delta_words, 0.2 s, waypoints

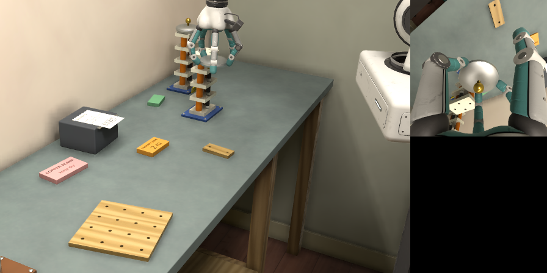R 48 460 1476, 0 100 -1, -94 0 34, 74, tips 0 -44 146, 93 -30 143, 27 37 146, -27 37 146, -89 -29 145. Camera 673, 2 43 90, 100 -5 0

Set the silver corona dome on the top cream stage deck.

R left 9 up 30 away 43 ccw 1 close 15t500527490i497501501m483479491r516480492l500500500
